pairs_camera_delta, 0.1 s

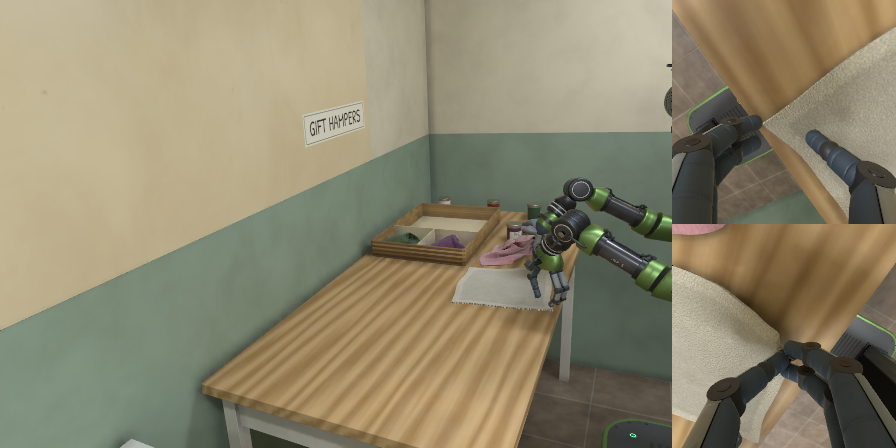R 665 110 1684, 0 96 29, 100 -2 6, 0, tips 0 -4 145, 12 8 147, -12 2 145. L 590 204 1496, 8 95 29, -43 -23 87, 43, tips 0 31 145, 12 -30 146, -12 -30 146. Base. Camera 1500, -8 -95 -29

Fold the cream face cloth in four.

R: position x=+0 y=+0 z=+0 grip=+1 thumb thumb_x=+0 thumb_y=+16 thumb_z=-8 index index_x=+0 index_y=-15 index_z=-7 middle middle_x=+0 middle_y=-10 middle_z=-5 | L: position x=+5 y=+21 z=+8 rotation rx=+0.1 ry=+0.2 rz=+0.1 grip=-10 thumb thumb_x=+0 thumb_y=-4 thumb_z=-1 index index_x=+0 index_y=+3 index_z=-1 middle middle_x=+0 middle_y=+3 middle_z=-1
